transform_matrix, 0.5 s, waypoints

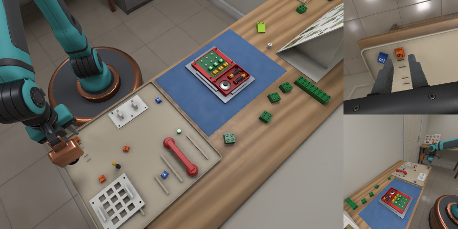R 442 -310 58, 0 1 -100, 25 97 1, 27. Camera 846 -274 646, -27 33 -91, 81 59 -3
matrix: -0.969 0.247 -0.002 0.442 0.247 0.969 0.009 -0.310 0.004 0.008 -1.000 0.058; gripper: 0.027

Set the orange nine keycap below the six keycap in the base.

matrix: -0.968 0.252 -0.004 0.442 0.252 0.968 0.002 -0.312 0.005 0.000 -1.000 0.024
